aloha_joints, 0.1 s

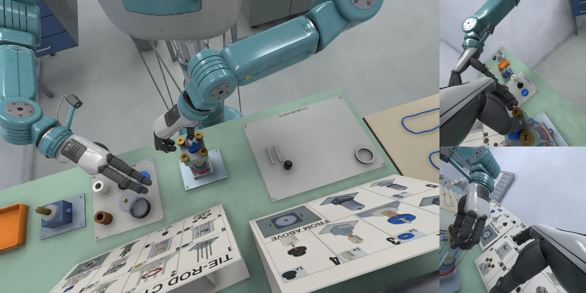R joints 42 18 -46 68 91 -46 -49, 524 -1 203, 4 47 -88, 44 78 44, 96, tips 15 -12 123, 21 106 124, 4 106 125. L joints 44 35 -65 101 58 -54 -9, 417 72 163, 0 0 -100, -44 90 0, 27, tips 15 -26 124, 21 -68 126, 4 -68 126. Torso joints 509. Base. Camera 658 256 669, -42 -15 -90, -14 99 -10
[0.760, 0.614, -1.131, 1.761, 1.007, -0.948, -0.155, 0.29, 0.015, -0.026, 0.124, 0.021, -0.068, 0.126, 0.004, -0.068, 0.126, 0.742, 0.306, -0.807, 1.190, 1.583, -0.798, -0.863, 1.00, 0.015, -0.012, 0.123, 0.021, 0.106, 0.124, 0.004, 0.106, 0.125, 0.509, 0.000, 0.000, 0.000]

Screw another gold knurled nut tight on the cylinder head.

[0.678, 0.597, -1.085, 1.857, 0.700, -1.027, 0.240, 0.28, 0.015, -0.026, 0.124, 0.021, -0.068, 0.126, 0.004, -0.068, 0.125, 0.742, 0.306, -0.806, 1.190, 1.583, -0.798, -0.863, 1.00, 0.015, -0.012, 0.123, 0.021, 0.106, 0.124, 0.004, 0.106, 0.125, 0.509, 0.000, 0.000, 0.000]
